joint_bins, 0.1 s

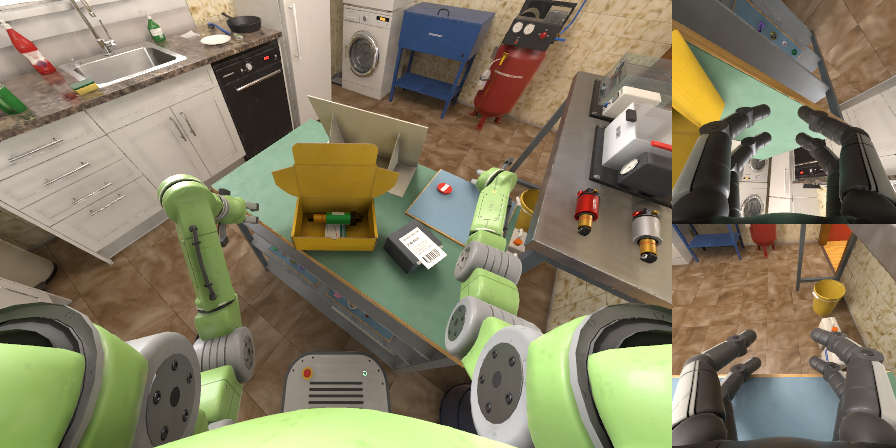R joints 28 33 26 34 155 49 -87, 734 -591 836, 63 -50 -60, -63 -78 0, 60, tips 19 -38 147, 18 38 146, -18 38 146, -18 -37 146. L joints 14 -27 71 91 55 -130 -54, 513 271 922, 53 0 -85, 1 100 0, 30, tips 18 23 146, 18 -23 147, -18 -23 146, -18 23 147. Torso joints 609. Base. Head 0 54. Camera 106 -1 1446, 58 0 -81, 0 -100 0

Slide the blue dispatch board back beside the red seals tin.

127 122 133 133 127 132 127 122 128 128 128 128 128 128 128 127 128 128 128 128 128 128 128 128 128 128 128 60 128 128 128 128 128 128 128 128 128 128 128 128 128 128 128 128 128 128
